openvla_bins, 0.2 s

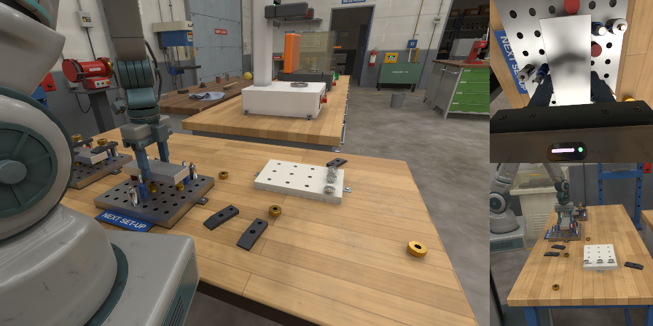R -220 12 586, 3 90 44, 39 -41 82, 56. Base. Camera 342, -3 -90 -44

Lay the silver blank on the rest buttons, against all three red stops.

128 134 131 128 126 127 105 128 128 128
